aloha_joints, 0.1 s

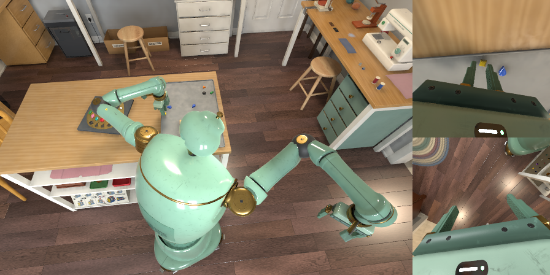R joints 129 13 62 108 15 132 3, 258 -565 193, 0 0 -100, 0 100 0, 110. L joints 92 93 -64 131 136 -118 11, 396 398 37, 1 -1 -100, 92 39 1, 23. Torso joints 146. Base. Camera -139 -261 1009, 45 30 -84, 56 -83 0
[1.612, 1.616, -1.125, 2.278, 2.371, -2.052, 0.189, 0.21, 2.250, 0.221, 1.084, 1.888, 0.264, 2.298, 0.047, 1.00, 0.146, 0.000, 0.000, 0.000]

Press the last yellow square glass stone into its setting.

[1.609, 1.614, -1.128, 2.273, 2.363, -2.046, 0.185, 0.21, 2.250, 0.221, 1.084, 1.889, 0.264, 2.298, 0.047, 1.00, 0.146, 0.000, 0.000, 0.000]
